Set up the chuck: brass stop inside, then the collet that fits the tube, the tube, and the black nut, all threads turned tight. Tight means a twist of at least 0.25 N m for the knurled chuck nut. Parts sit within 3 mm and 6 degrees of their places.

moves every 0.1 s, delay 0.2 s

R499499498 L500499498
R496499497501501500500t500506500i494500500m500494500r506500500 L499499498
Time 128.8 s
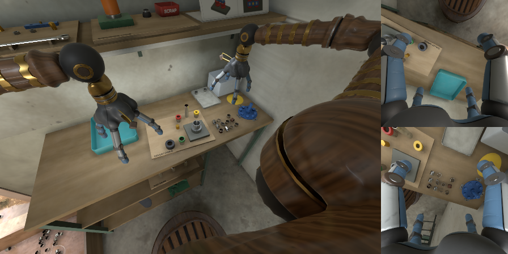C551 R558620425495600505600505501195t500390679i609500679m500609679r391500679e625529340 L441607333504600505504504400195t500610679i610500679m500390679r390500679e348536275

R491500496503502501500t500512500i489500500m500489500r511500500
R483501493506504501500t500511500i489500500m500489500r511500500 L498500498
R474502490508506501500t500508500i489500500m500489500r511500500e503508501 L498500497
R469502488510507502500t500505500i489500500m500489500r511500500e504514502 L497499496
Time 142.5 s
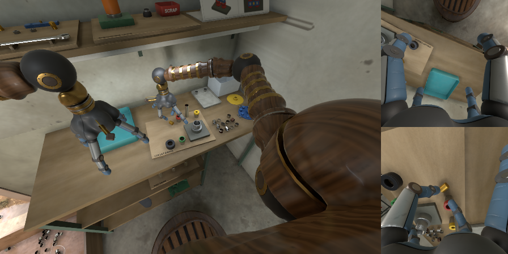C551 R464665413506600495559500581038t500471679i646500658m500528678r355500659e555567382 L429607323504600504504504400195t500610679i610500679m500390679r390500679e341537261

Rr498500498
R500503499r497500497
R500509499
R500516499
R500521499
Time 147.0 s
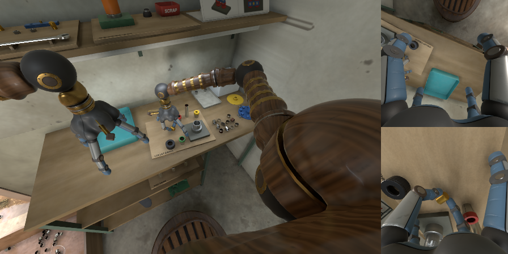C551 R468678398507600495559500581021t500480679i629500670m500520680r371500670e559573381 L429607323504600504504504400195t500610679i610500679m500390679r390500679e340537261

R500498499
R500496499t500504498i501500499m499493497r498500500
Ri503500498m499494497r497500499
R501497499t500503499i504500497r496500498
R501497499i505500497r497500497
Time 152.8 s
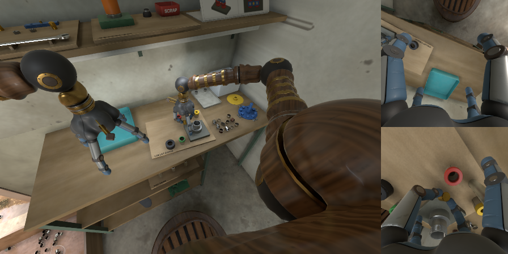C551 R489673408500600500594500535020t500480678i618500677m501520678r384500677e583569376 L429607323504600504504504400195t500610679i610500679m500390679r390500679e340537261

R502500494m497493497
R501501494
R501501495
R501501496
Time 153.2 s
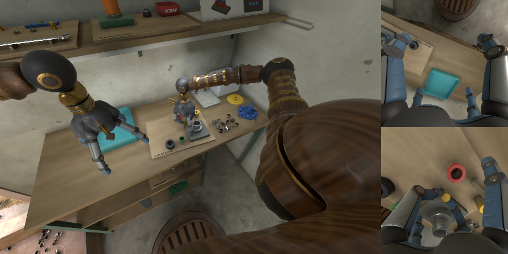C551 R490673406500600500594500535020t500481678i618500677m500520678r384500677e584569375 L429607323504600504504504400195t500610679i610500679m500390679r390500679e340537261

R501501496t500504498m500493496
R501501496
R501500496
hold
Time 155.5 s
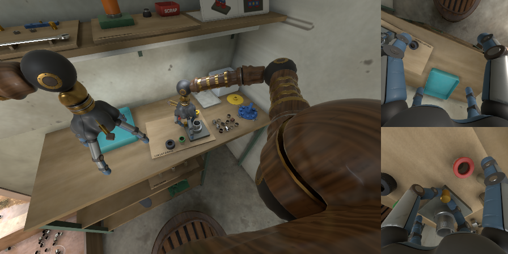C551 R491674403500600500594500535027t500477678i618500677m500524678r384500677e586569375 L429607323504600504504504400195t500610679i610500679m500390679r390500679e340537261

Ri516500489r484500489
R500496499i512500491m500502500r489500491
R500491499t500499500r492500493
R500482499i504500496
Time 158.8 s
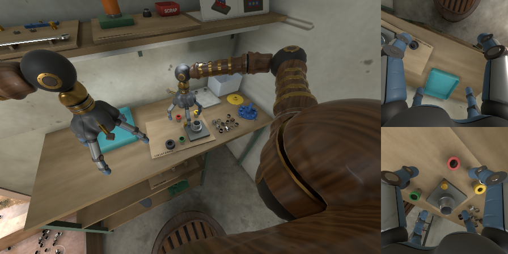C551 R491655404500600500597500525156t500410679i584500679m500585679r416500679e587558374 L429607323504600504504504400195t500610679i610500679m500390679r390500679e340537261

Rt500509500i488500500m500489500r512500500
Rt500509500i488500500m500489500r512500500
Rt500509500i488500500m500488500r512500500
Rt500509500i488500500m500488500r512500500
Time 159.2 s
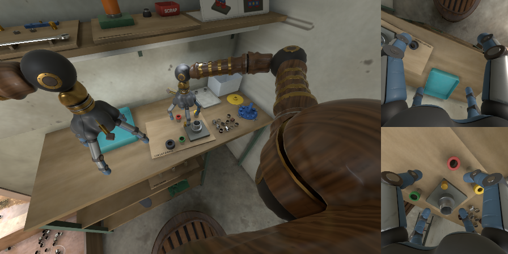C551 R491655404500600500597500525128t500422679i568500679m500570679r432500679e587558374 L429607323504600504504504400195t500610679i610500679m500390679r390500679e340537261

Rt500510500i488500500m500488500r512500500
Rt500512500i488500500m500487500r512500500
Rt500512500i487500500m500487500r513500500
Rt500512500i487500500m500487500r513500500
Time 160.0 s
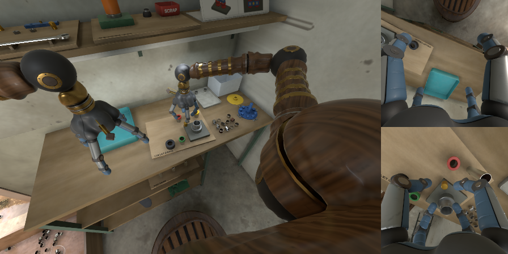C551 R491655404500600500597500525073t500449679i540500679m500541680r460500679e587558374 L429607323504600504504504400195t500610679i610500679m500390679r390500679e340537261

Rt500513499
Rt500502499i493500498m500493498r507500498
Rt500500501i499500500m500499500r501500500
Rt500499500
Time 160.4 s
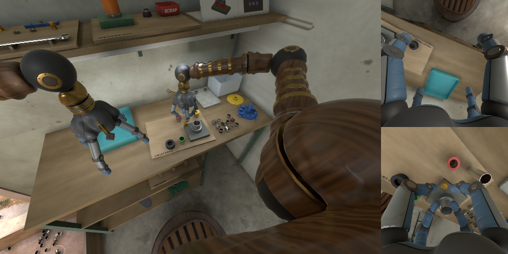C551 R491655404500600500597500525047t500465678i532500678m500532679r468500678e587558374 L429607323504600504504504400195t500610679i610500679m500390679r390500679e340537261

Rt500505499i497500499m500497499r503500499
Rt500503500i501500501m500501501r499500501
Rt500501499i498500499m500498499r502500499
Rt500499501i502500501m500502501r498500501
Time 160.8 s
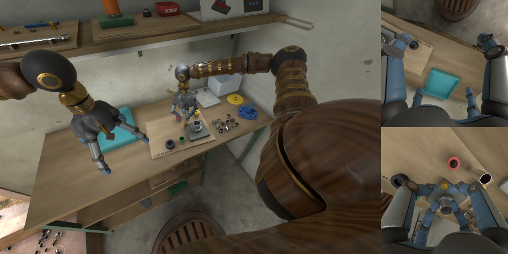C551 R491655404500600500597500525045t500466678i531500678m500531678r469500678e587558374 L429607323504600504504504400195t500610679i610500679m500390679r390500679e340537261

Rt500501500
hold
R500500498
R500506498
R500514498
R501524498501500501500
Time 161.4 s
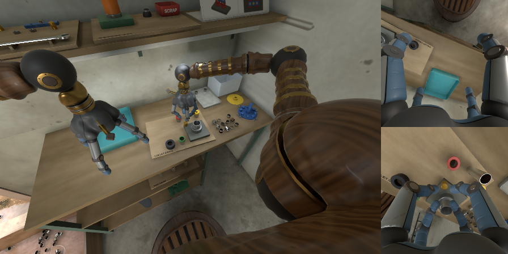C551 R491655403500600500597500525045t500467678i532500679m500532679r468500679e587559374 L429607323504600504504504400195t500610679i610500679m500390679r390500679e340537261

R501530498
R501528498
R500522499
R500515499
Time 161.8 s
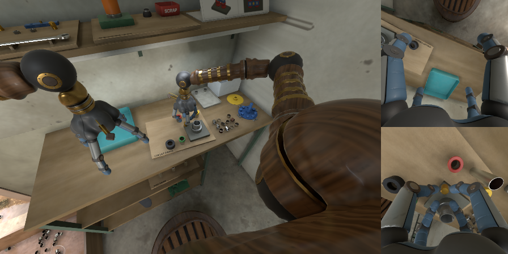C551 R491668403500600500597500525045t500467678i532500679m500532679r468500679e587565374 L429607323504600504504504400195t500610679i610500679m500390679r390500679e340537261

R500509499
R500504498
hold
hold
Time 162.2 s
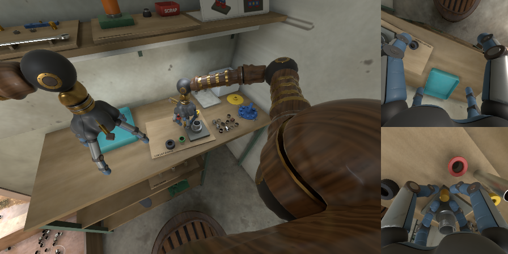C551 R491673403500600500597500525045t500467678i532500679m500532679r468500679e586568374 L429607323504600504504504400195t500610679i610500679m500390679r390500679e340537261

Rt500503501i496500500m500496500r504500500
Rt500509501i490500500m500490500r510500500
Rt500512500i488500500m500487500r512500500
Rt500510499m500491499
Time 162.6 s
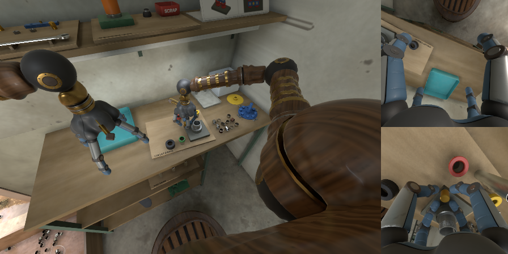C551 R491673403499600500597500525034t500473680i527500679m500527680r473500679e586568374 L429607323504600504504504400195t500610679i610500679m500390679r390500679e340537261

R500499499t500505498i493500497m500493497r507500497
Rt500507496i489501494m500489494r511500494
Ri489501494m500488494r511500494
Rr510500495
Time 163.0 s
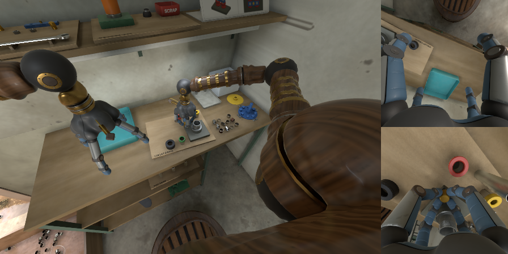C551 R491673403499600500597500525021t500480678i520500678m500520678r480500678e586568374 L429607323504600504504504400195t500610679i610500679m500390679r390500679e340537261

Ri490500495m500490495
Rr509501495
Rm501490495
R500497499
R500493499
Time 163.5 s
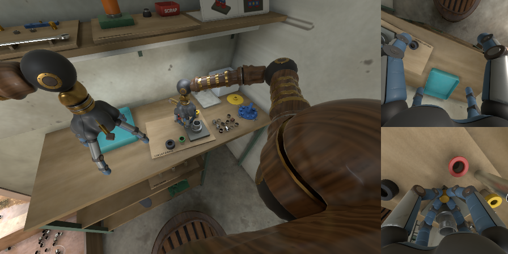C551 R491673403499600500597501525020t500480678i520500678m500520678r481500678e586568374 L429607323504600504504504400195t500610679i610500679m500390679r390500679e340537261

R502487498
R506479496
R511471494t500506497
R515464492t500507497i488500494m501488494r511500495
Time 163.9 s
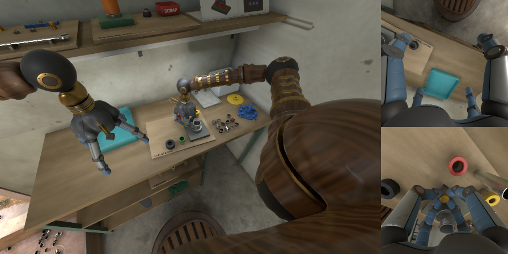C551 R491669403499600500597501525020t500480678i520500678m500520678r481500678e588565374 L429607323504600504504504400195t500610679i610500679m500390679r390500679e340537260

R519462490t500509496i486500493m501486493r512500494e518481491
R522465489t500509495i485500492m501485492r513501493
R524472488
R523481488499500499500
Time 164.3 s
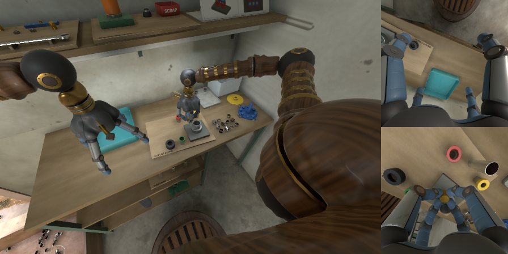C551 R499654399499600501597500525020t500480678i520499678m500520678r481500678e598556369 L429606323504600504504504400195t500610679i610500679m500390679r390500679e340537261

R520489490
R512496493
R506501496
hold
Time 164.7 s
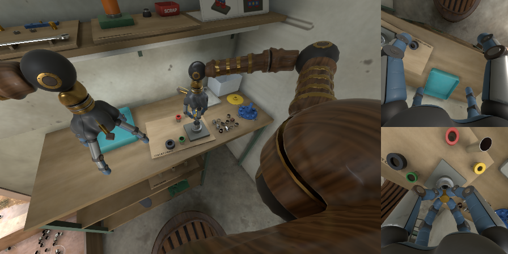C551 R508647395500600500597500525020t500480678i520499678m500520678r481500678e605551364 L429606323504600504504504400195t500610679i610500679m500390679r390500679e340537261

hold
hold
hold
hold
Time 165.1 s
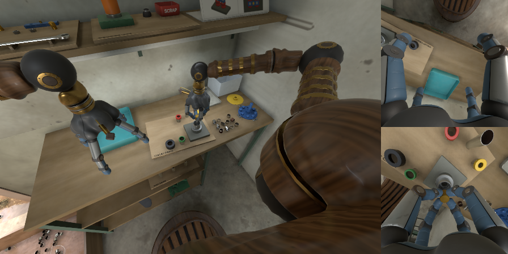C551 R509648395500600500597500525020t500480678i520499678m500520678r481500678e606552364 L429606323504600504504504400195t500610679i610500679m500390679r390500679e340537261

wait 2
R500502499
R500507498
R500513498
R500516498
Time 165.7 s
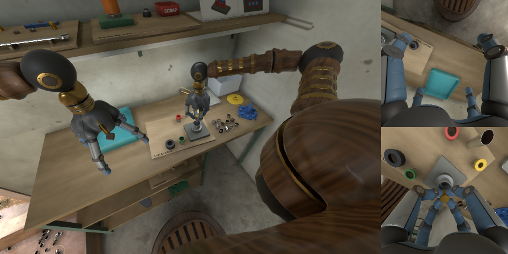C551 R509650395500600500597500525020t500480678i520499678m500520678r481500678e605553364 L429606323504600504504504400195t500610679i610500679m500390679r390500679e340537261

R500516498
R500512499
R500509499
R500506498
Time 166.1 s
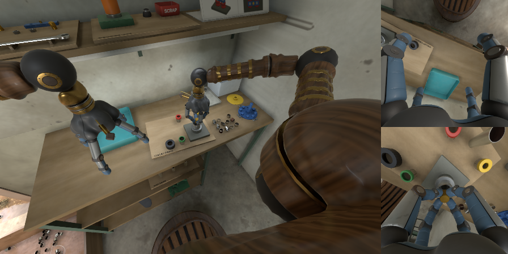C551 R509657395500600500597500525020t500480678i520499678m500520678r481500678e605557365 L429606323504600504504504400195t500610679i610500679m500390679r390500679e340537261

R500502499
hold
hold
hold
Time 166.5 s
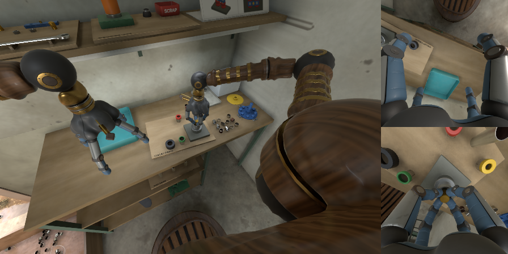C551 R509659395500600500597500525020t500480678i520499678m500520678r481500678e605558365 L429606323504600504504504400195t500610679i610500679m500390679r390500679e340537261

R499499498t500505498i493500496m501493496r507500497
Rt500501500i499500500m500499500r501500500
Rt500499500i501500500m500501500r499500500
Rt500498500i501500500m500501500r498500500
Rt500498499i502500499m500502499r498500499
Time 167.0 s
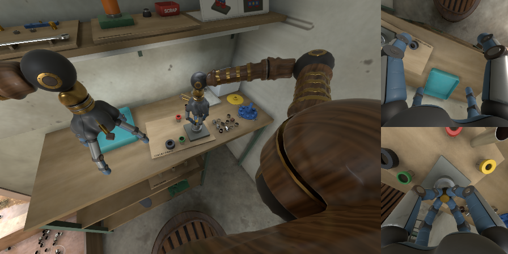C551 R509659395500600500597500525023t500479678i522499679m500521679r479500679e605558365 L429606323504600504504504400195t500610679i610500679m500390679r390500679e340537261

Rt500497499i503500499m500503499r497500499
R500499499t500497500m500504500r497500500
Ri503500501r497500501
R500497498t500494501i507500501m500507501r493500501
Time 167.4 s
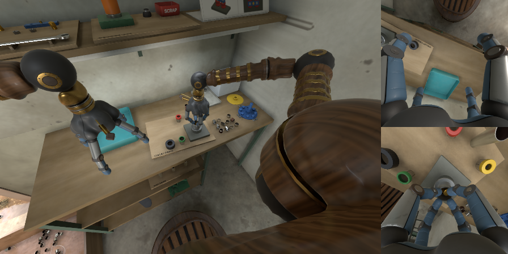C551 R509659395500600500597500525029t500476678i524499678m500524678r476500678e605558365 L429606323504600504504504400195t500610679i610500679m500390679r390500679e340537261

R499494498500501500500t500489501i512500501m500511501r488500501
R495491494500504500500t500488500i512501500m500512500r488500500
R489491487500507500500t500492500m500508500
R483493482500511500500r496500500
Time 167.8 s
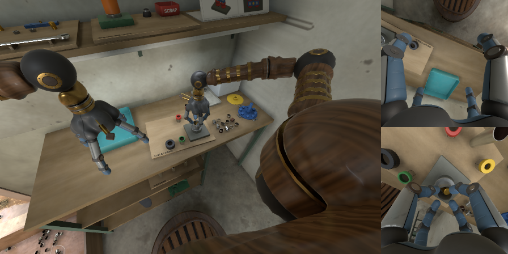C551 R508656393500600500598500521052t500464678i536500679m500535679r465500678e604557365 L429606323504600504504504400195t500610679i610500679m500390679r390500679e340537261

R479496479500514500500
R478498477500515500500
R477499476500516500500
R478500477500516500500e481509510
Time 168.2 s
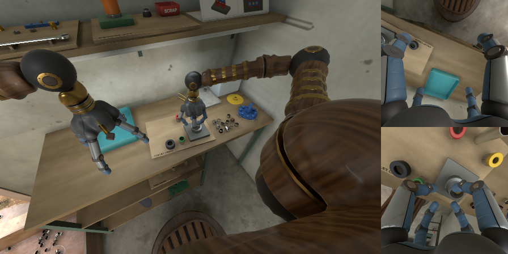C551 R500655386500600500600500503056t500462679i538500679m500537679r463500678e599556368 L429606323504600504504504400195t500610679i610500679m500390679r390500679e340537261

R478502477500516500500
R479503478500515500500
R481504479500514500500
R485505483500511500500
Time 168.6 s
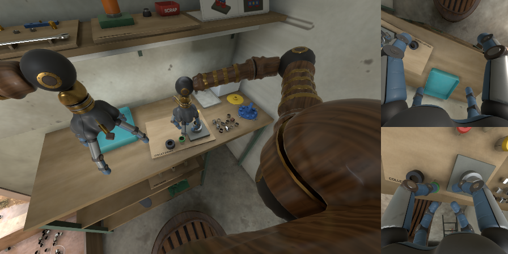C551 R490656376500600500598500479056t500462679i538500679m500537679r463500678e591558372 L429606323504600504504504400195t500610679i610500679m500390679r390500679e340537261

R491505490500507500500
R496503495500504500500
R499501497
R500500498
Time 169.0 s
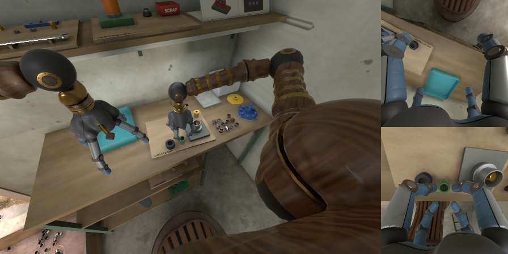C551 R486658372501600500594500466056t500462679i538500679m500537679r463500678e586560375 L429606323504600504504504400195t500610679i610500679m500390679r390500679e340537261

hold
hold
R500504499
R500509499
R500516499
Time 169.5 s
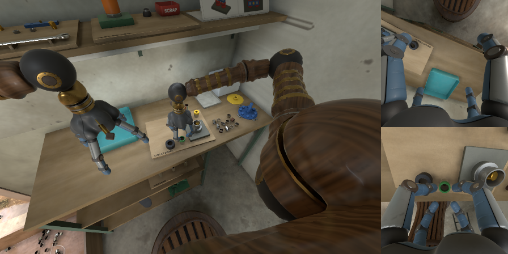C551 R486659371500600500594500466056t500462679i538500679m500537679r463500678e586561375 L429606323504600504504504400195t500610679i610500679m500390679r390500679e340537261

R500522499
R501522499
R500517499
R500512499
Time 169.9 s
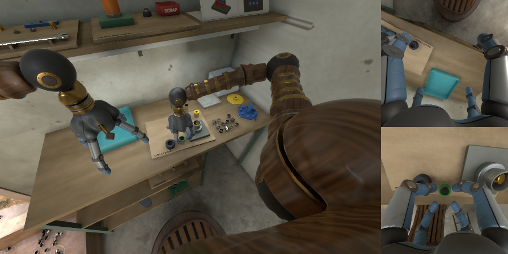C551 R486667371501600500594499466056t500462679i538500679m500537679r463500678e585566375 L429606323504600504504504400195t500610679i610500679m500390679r390500679e340537261

R500508499
hold
R501501499
Rt500502500i498500500m500497500r502500500
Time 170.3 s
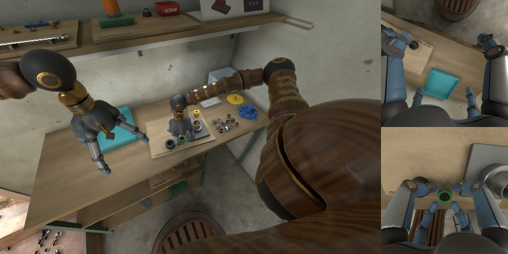C551 R486672371500600500594500466056t500462679i538500679m500537679r463500678e584569375 L429606323504600504504504400195t500610679i610500679m500390679r390500679e340537261

R500499499t500508500i492500500m500492500r508500500
Rt500511500i489500500m500488500r511500500
Rt500510500i489500500m500493500r510500500
Rt500503499i494500498m500494498r506500498
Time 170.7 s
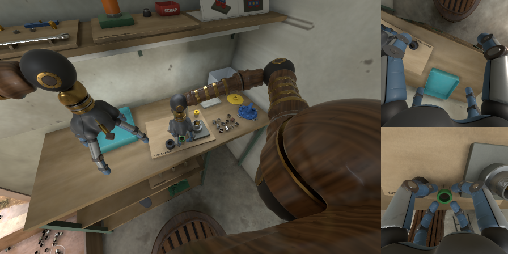C551 R486672371500600500594500466046t500467679i534500679m500533679r467500679e584569375 L429606323504600504504504400195t500610679i610500679m500390679r390500679e340537261

Rt500507496i488500494m500487493r512500494
Rt500513492i481500489m500479488r519500489
Ri480500489m500479489r519500489
Ri481500490m500480490r518500490
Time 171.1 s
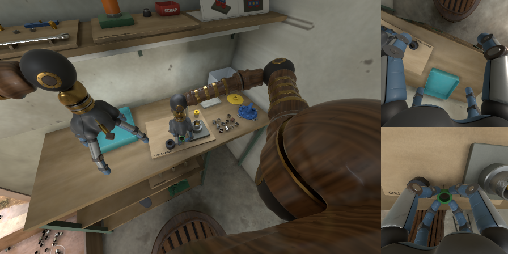C551 R486672371500600500594500466035t500472678i528500678m500527678r473500678e584569375 L429606323504600504504504400195t500610679i610500679m500390679r390500679e340537261

Rt500508496i488500494m500487494r511500494
Rt500509496i485500493m500485493r513500494
Rt500511495i483500492m499483492r516500493
Rt500513494i481500490m499481490r518500491
R500498499
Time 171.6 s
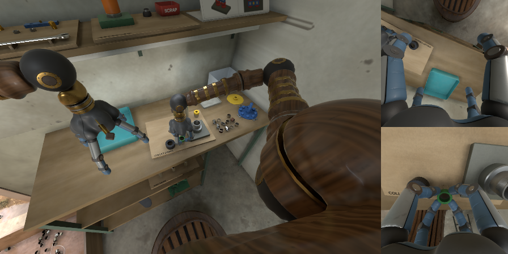C551 R486672371500600500594500466035t500473678i528500678m500527678r474500677e584569375 L429606323504600504504504400195t500610679i610500679m500390679r390500679e340537261

R501494499
R502488500t500508496i487501494m500487494r512500494
R505479504
R510470509
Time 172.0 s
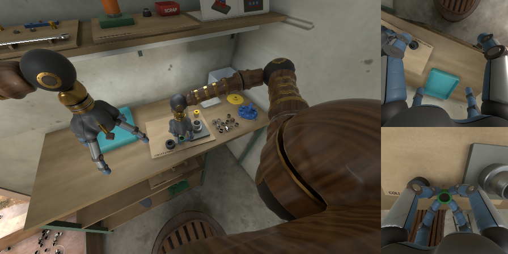C551 R486670372500600500594500466034t500473678i528500678m500527678r474500678e585567375 L429606323504600504504504400195t500610679i610500679m500390679r390500679e340537261

R514464513t500510495i485500493m500485493r514500493
R517463515t500511494i483500491m500483491r516500491
R519467518t500513493i481500490m500481490r518500490
R521472521r518500491
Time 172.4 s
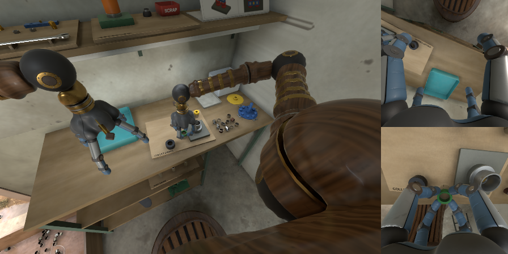C551 R492656377500600500594500466034t500473678i528500678m500527678r474500677e592558372 L429606323504600504504504400195t500610679i610500679m500390679r390500679e340537261

R523478523i481501490
R525484524t500512494
R524491523
R520495520
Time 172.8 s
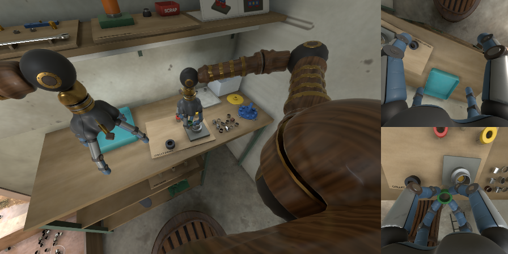C551 R500647386500600500594500466034t500473677i528500678m501527678r474500677e601551367 L429606323504600504504504400195t500610679i610500679m500390679r390500679e340537261

R514497514
R508498507
R504498502
hold
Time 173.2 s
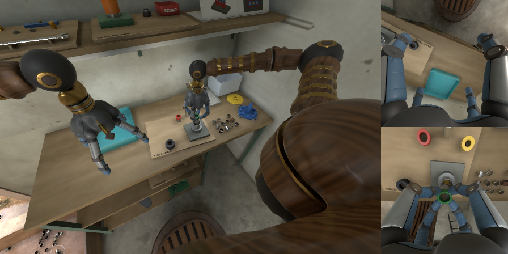C551 R509645394500600500594500466034t500473677i528500678m501527678r474500677e606551364 L429606323504600504504504400195t500610679i610500679m500390679r390500679e340537261

hold
hold
hold
hold
R499499498
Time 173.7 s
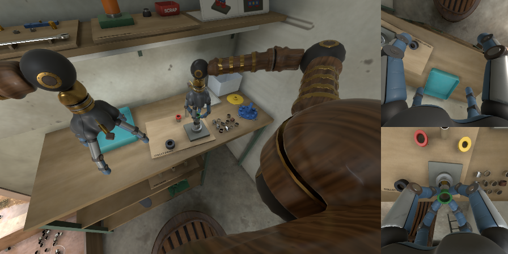C551 R509645395500600500594500466034t500473677i528500678m501527678r474500677e606550364 L429606323504600504504504400195t500610679i610500679m500390679r390500679e340537261

hold
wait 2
R500503499
R500508499e498512503
R499511499500500501500m498481491r517499491e500513502
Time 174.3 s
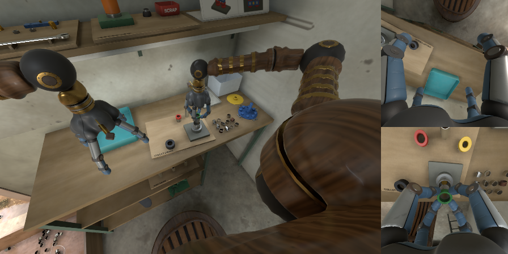C551 R509645395500600500594500466034t500473677i528500678m501527678r474500677e606551364 L429606323504600504504504400195t500610679i610500679m500390679r390500679e340537261

R499512499
R500512498
R500511498
R500512498
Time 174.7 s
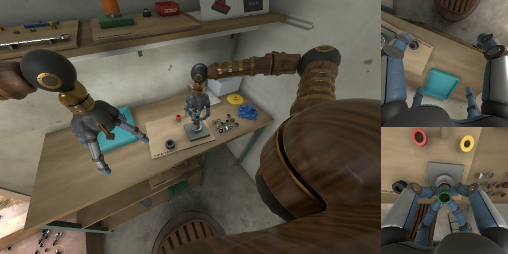C551 R509652395500600500594500466034t500473677i527500678m500527678r474499677e606556364 L429606323504600504504504400195t500610679i610500679m500390679r390500679e340537261

R499512498
R499510499
R500507499
Ri481500490m500481490
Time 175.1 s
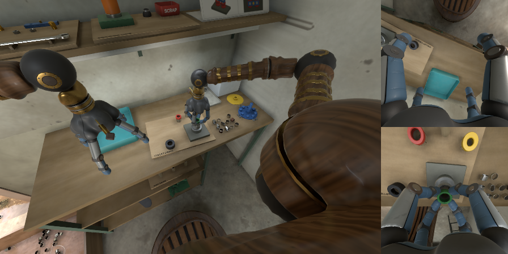C551 R509657394500600500594500466034t500473677i527501678m500527678r474499677e605559365 L429606323504600504504504400195t500610679i610500679m500390679r390500679e340537261

hold
hold
hold
R500499499t500509495i485500492m500485493r513500493
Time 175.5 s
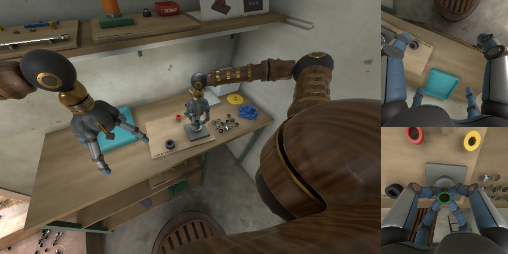C551 R509659395500600500594500466034t500473677i527500678m500527678r474499677e605559365 L429606323504600504504504400195t500610679i610500679m500390679r390500679e340537261

Rt500503499i495500498m500495498r505500498
Rt500499500i501500500m500501500r499500500
Rt500499500i501500500m500501500r499500500
Rt500499500i501500500m500502500r499500500
Rt500498500i502500500m500502500r498500500
